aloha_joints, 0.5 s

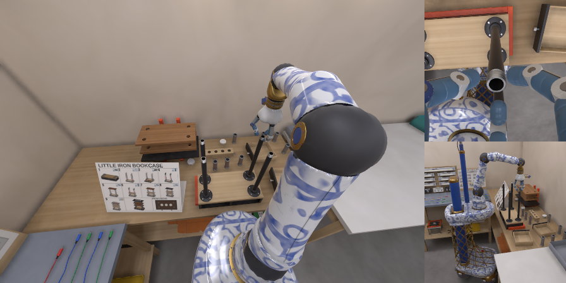R joints 28 9 12 94 -2 77 108, 451 -126 1182, 0 0 -100, -56 -83 0, 33, tips 0 -26 146, 23 8 146, -19 15 145. Torso joints 583. Base. Head -6 46. Camera 21 143 1608, 69 -7 -72, -10 -100 0
[0.490, 0.155, 0.205, 1.643, -0.036, 1.348, 1.883, 0.23, 0.000, -0.026, 0.146, 0.023, 0.008, 0.146, -0.019, 0.015, 0.145, 0.583, 0.000, 0.000, 0.000, -0.100, 0.797]

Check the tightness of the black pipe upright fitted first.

[0.450, -0.031, 0.249, 1.717, 0.009, 1.462, 1.658, 0.31, 0.000, -0.030, 0.147, 0.026, 0.015, 0.146, -0.026, 0.015, 0.146, 0.582, 0.000, 0.000, 0.000, -0.101, 0.797]
